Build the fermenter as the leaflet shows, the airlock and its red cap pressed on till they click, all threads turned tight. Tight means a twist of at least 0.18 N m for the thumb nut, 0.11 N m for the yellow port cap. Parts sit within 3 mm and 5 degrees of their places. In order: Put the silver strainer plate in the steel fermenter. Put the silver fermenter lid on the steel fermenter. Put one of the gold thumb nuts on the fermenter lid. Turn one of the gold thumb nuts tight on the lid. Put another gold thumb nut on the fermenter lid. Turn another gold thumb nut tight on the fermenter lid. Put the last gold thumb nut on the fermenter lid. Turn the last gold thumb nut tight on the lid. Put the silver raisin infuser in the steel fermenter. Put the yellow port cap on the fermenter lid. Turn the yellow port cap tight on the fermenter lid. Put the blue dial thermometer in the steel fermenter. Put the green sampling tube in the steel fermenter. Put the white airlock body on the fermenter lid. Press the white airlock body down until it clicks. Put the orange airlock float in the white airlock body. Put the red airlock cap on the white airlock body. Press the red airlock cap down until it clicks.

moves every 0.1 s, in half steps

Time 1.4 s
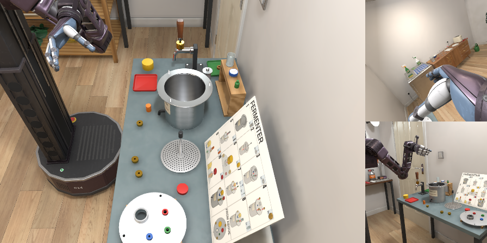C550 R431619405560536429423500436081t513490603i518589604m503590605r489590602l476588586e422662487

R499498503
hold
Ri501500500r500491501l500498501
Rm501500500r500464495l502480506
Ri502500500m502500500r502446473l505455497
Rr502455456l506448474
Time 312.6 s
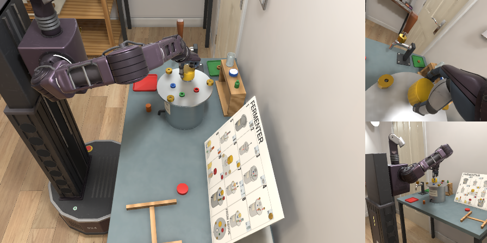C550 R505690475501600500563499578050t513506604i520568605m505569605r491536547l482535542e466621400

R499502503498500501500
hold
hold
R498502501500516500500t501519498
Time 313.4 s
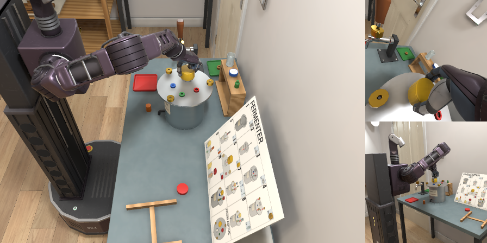C550 R505690475499600500591501541049t513507604i520568605m505569605r491536547l482535542e465618405

R501502502499606498500e515506564
R498502501499606498500
R498504501500608500500e507500588
R498502501498608501500e484474613
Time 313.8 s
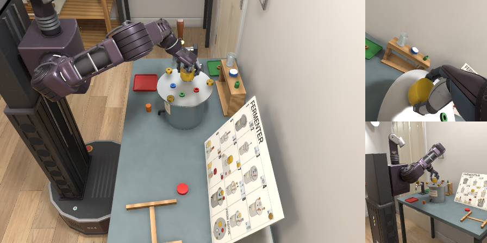C550 R505690475500600500598500480049t512507604i520568605m505569605r491536547l482535542e467618419

R498502501498606501500
R498502501499606498500e483498602
R498502501500600500500e474496602
R499500503500566500500
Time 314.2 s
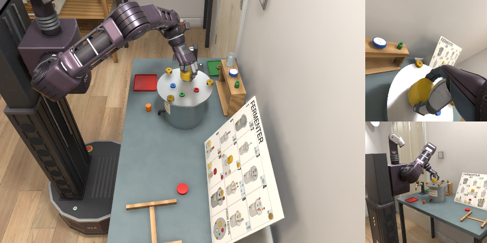C550 R505690475500600500557500418049t512507604i520568605m505569605r491536547l482535542e463615439

R499500503500530500500
Rt504519498m500489498
hold
hold
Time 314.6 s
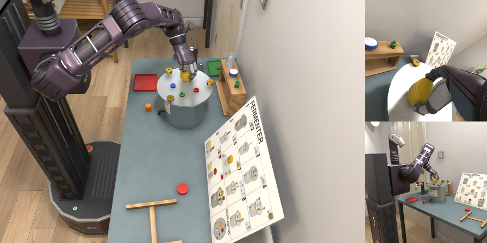C550 R505690475500600500551500414049t512507604i520569605m505569605r491536547l482535542e462615443

R499498503500498500500t501510500i499496500m500495499
R499496503500496500500t499500500i500499500m500501500
R498496501500490500500t499498500i500502500m500502500
R498496501500480500500t499496500i500504500m500504500
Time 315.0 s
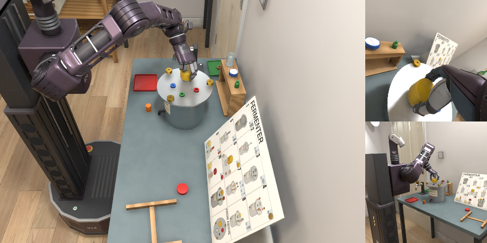C550 R505690475499600500555500417053t512505605i519570605m505571605r491536547l482535542e462615443

R498498501500446500500t500493500i500509500m500508500r500500501l500500501e518502445
R498500501500410500500t500493500m500508500r500497503l501497503e525504410
R500500500500388500500t501497500m500505500r500498505l500499504
R498500501500380500500r500499503l501499505e511504390
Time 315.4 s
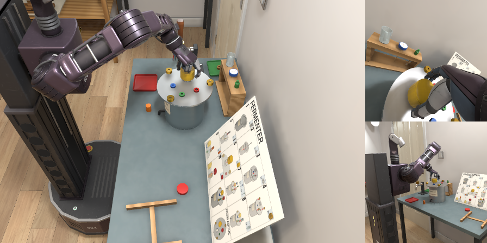C550 R505690475499600499593500463067t512499605i519579605m505578605r492534551l482533546e465614429

R497498504500380500500r500500502l500500504e517532376
R496500502502382499500r500500502l501499503e517552371
R500500500503382501500l500499502
R498500501501384502500r500500502l500500501
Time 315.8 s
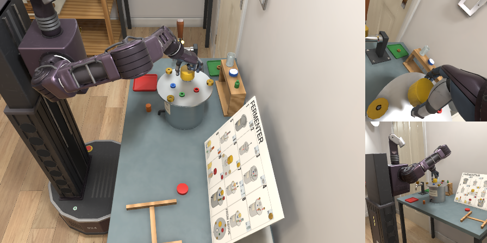C550 R505690475499600499591501542067t513499605i519579605m505578605r492534553l482533549e468622406

R499498503500392500500r500500502l500500501
R499498503502402499500
R501500502502424499500r500500502
R501500502502458499500
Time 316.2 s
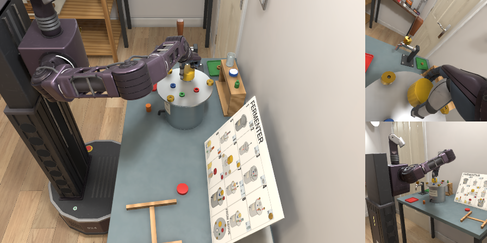C550 R505689475500600500551500586067t513499605i519579605m505578605r492534555l482533550e468630395

hold
hold
R498500501500500500500
hold
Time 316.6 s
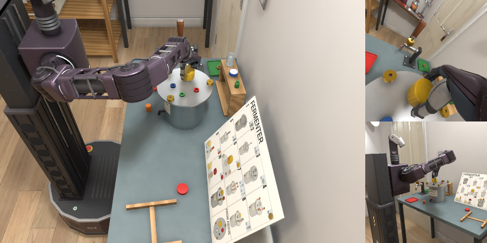C550 R505690475500600500548500587067t513499605i519579605m505578605r492534556l482533550e469632395

hold
Rt500504500i500494500m500495500
R497498504498502501500
Rt500505500i500494500m500495500
R498498501500504500500t500504500i500494500m500495500
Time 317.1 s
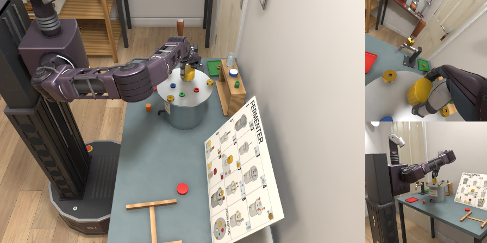C550 R505689475500600500549500587058t513503605i519573605m505574605r492534556l482533550e469632395

Rt500504500i500494500m500495500
R498500501500504500500t500504500m500495500
R497500504500508500500t500499500i501500500m500495500
R497500504500510500500t500503500i500498500m500499500
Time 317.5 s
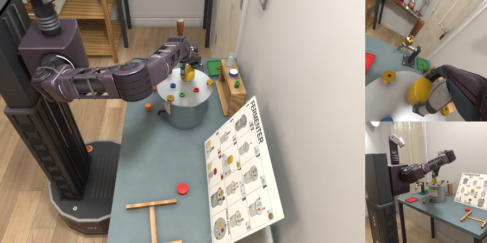C550 R505689475500600500552500585052t512505605i520570605m505569605r492534556l482533550e468631395

R498500501499518498500t501511500i500495500m500497500r500500498l500500499
R498500501500530500500t502519499i499491500m500494499l501500498
R498500501498554501500t502520498i499491499m500492498r500500497e498478519
R497500504498578501500i499489499m500491498l501501498
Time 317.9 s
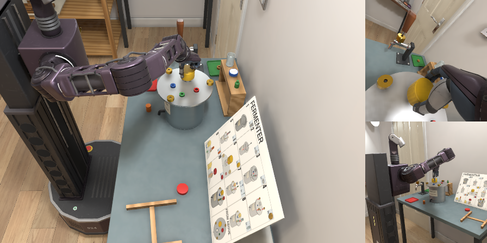C550 R505690475500600500569500573050t513507605i520570605m505569605r492534554l482533549e468627397

R499498503500598500500m500490498r500500498l501500498
R499498503500608500500r500500498
R499498503499614498500t502519498m500491499r500500498l500500498
R497498504499614498500e500468605
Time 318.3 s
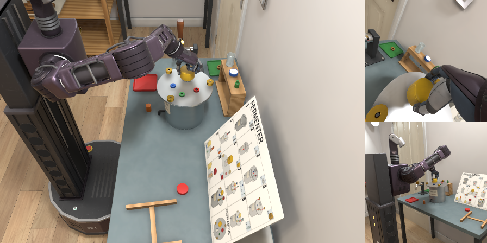C550 R505690475499600500599501512049t512506605i520568605m505568605r492534551l483533546e469622409

R497498504498614501500r500500498l500500498e479448626
R499498503498614501500e477462622
R499498503499614498500e478484615
R498498501500612500500t503520498i499491499r500501498l500501499e471490614
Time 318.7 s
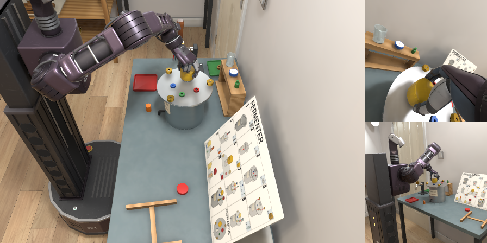C550 R505690475500600500580500439049t511506605i520568605m505568605r492533550l482533545e465616432

R499498503500584500500e469490595
R500496504500542500500
hold
Rt505520498m500491498r500501499l500501499
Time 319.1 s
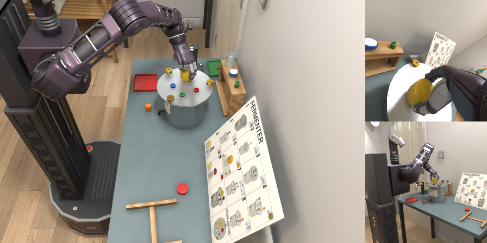C550 R505690475500600500552500414050t511506605i520568605m505569606r492534548l482534544e461615444

hold
Rt503513500i499494500m500494499
R499498503500498500500t500503500i500498500m500499500r500499500l500499501
R499500503500494500500t499498500i500501500m500502500r500499501l500499501
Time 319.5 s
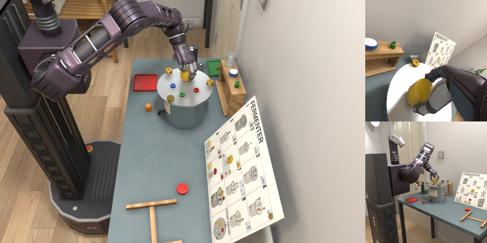C550 R505690475500600500552500415051t512506605i520569606m505569606r492535547l482535543e461614444

R499500503501490502500t499497500i500504500m500504500
R499500503501476502500t500494500i500508500m500509500r500500501e511502472
R499500503501438502500t501493500i500509500m500509500r500500503l501499503e528510429
R498500501500404500500t501497500m500506500r500499503
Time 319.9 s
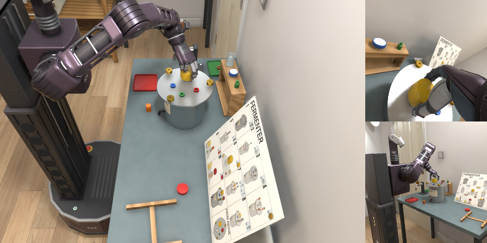C550 R505690475499600499567500426064t511500605i520576606m505577606r492534549l482534544e464615438

R500500500502384499500t501500500i500502500r500499503
R496500502500382500500r500500504e512508387
R495500504501382502500t501501500l500500501e522544371
R499500503501380502500l500500501
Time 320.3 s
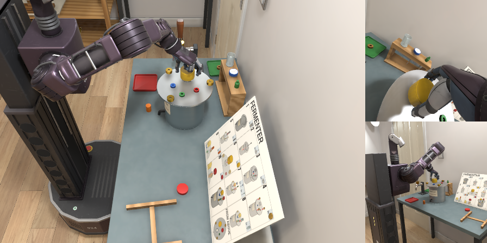C550 R505690475499600499600501497066t512500605i520578606m505579606r492533553l482533547e467617416

R502500499502382499500r500500502l500500501
R498498501502384499500l500500501
R496498502502394499500l500500501
R499498503502404499500l500500501
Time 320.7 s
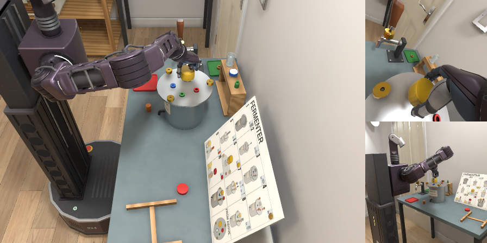C550 R505690475500600499579501562066t512500605i520578606m505579606r492533555l482533548e467625398

R502498504502430499500l500500502e511554468
hold
R499500503500488500500
hold
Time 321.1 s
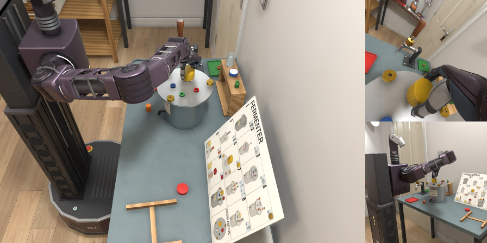C550 R505690475500600500548500587066t512500605i520578606m505579606r492533555l482533550e469632394

R498500501
hold
Rt500504500i500496500m501496500
R498500501500502500500
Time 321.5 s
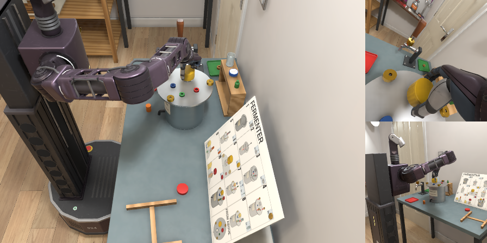C550 R505690475500600500548500588066t512500605i520578606m505579606r492533555l482533550e469633394

R498498501498502501500t500504500m500496500
R498498501498502501500t500504500i500496500m500495500
R497498504500502500500t500504500m500495500
R497500504500504500500t500504500i500496500m500495500
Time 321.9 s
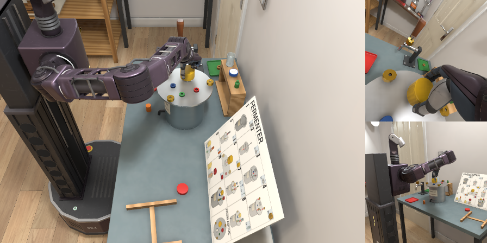C550 R505690475500600500550500587054t513505605i520573606m505572606r492533555l482533550e469632394

R499500503500506500500t500499500i500496500m500495500
R499500503500508500500i500496500m500495500
R499500503499510498500i500496500m500500499
R498500501500518500500t501506500i500499500m500498499
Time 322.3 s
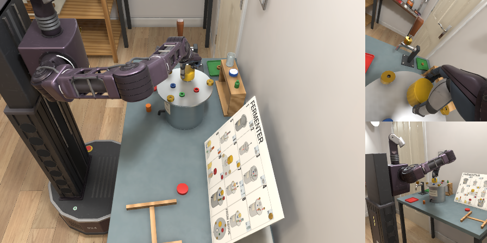C550 R505690475500600500554500584053t512504605i520569606m505569606r492533555l482533550e469631395

R497498499500532500500t501514500i500497500m500495499r499500498l500500498
R497498499500558500500t502520498i499494499m500491498l501500498e496472520
R496500502497582499500i499492499m500490498r500500497
R497500504500600500500t501518498i499490499m499489498l501500498
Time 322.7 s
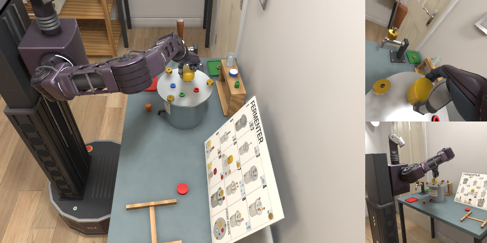C550 R505690475499600499580501560049t513508605i520570605m506569605r491533553l482533548e468626399

R500498504500608500500r500500498
R499498503500612500500m500489498r500500498l500500498
R499498503499612498500m500490498r500500498l500500498e494464607
R499498503499614498500e480450623
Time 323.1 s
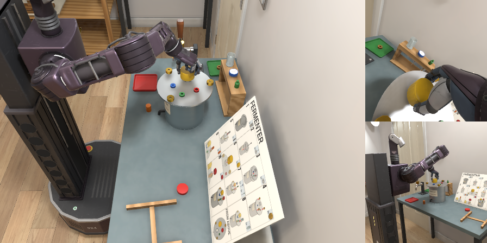C550 R505690475499600500600501491049t512507605i520569605m505568605r492533551l482533546e469621415

R499498503500616500500t502519498i499492499r500500498l500500498e479466621
R499498503498614501500e478484615
R498498501498612501500e467486619
R499496503500580500500t504520498r500501498l500501499e469488591
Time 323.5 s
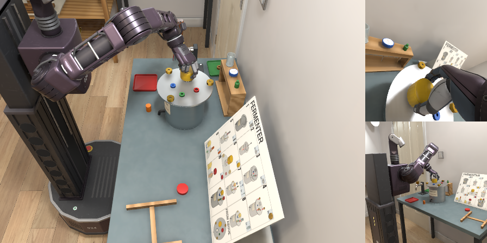C550 R505690475499600500572500431049t511506604i520568605m505568605r492533549l482533545e464615438

hold
R499496503500510500500
hold
hold
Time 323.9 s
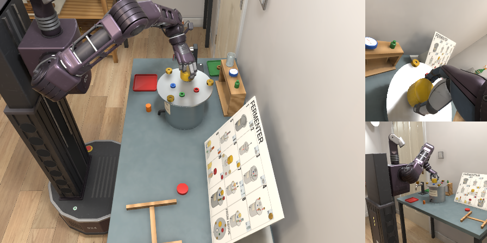C550 R505690475500600500551500414049t511506604i520568605m505568605r492534548l482534544e462615444

R501498502503498501500t502512500i500495500m500494499r500501500
R501498502503496501500t500502500i500499500m500499500r500501500
R499498503500492500500t500498500i500502500m500502500r500499500
R499500503500480500500t500497500i500504500m500504500r500499500e506500481
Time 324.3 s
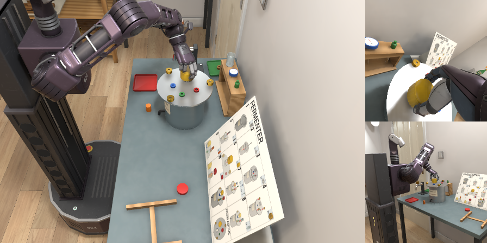C550 R505690474500600500553500415051t511505605i520569605m504568605r492535548l482534544e462614443

R499500503501444502500t501493500i500510500m500510500r500499501l500500501e522506440
R499500503501410502500t501493500m501510500r500500503l500499503
R498498501501388502500t501497500m501507500r500499503e514494400
R496500502500382500500t501501500r500500505e515508388
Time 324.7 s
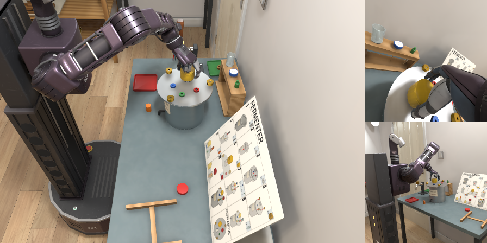C550 R505690475499600500589500454068t512498604i520578605m505579606r492533550l482533546e465614429

R497500504500380500500l501499502e524540371
R499500503502380499500l501499502e520554372
R500500500503382501500r500500502
R498500501500384500500l500500501
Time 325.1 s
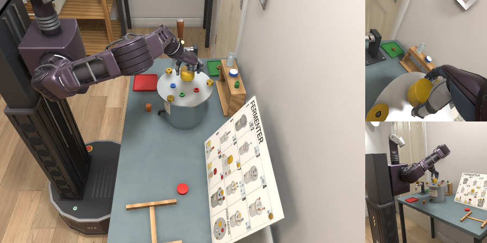C550 R505690475499600500594501533066t512500605i520579605m505579605r492533554l483532548e468622406

R498498501500392500500l500500501
R499498503502402499500
R502498504503424501500
R501500502502456499500l500501501e508542480
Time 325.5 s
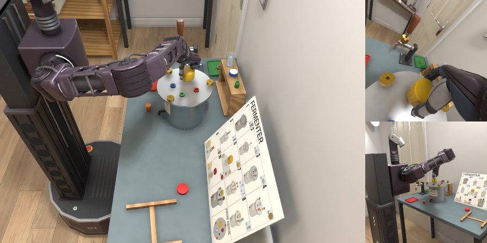C550 R505690475500600500555500584066t512500605i520579605m505579605r492533555l482532549e468630395

hold
hold
hold
Rt500504500i500495500m500496500
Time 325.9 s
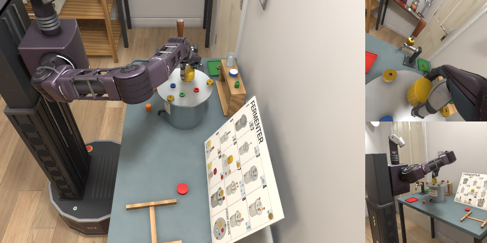C550 R505690475500600500549500587066t512500605i520579605m505579605r492533555l482533550e469633394

R499500503498502501500m500495500
Rt500504500i500495500
R497500504500504500500t500504500i500495500m500495500
Rt500504500i500495500m500495500
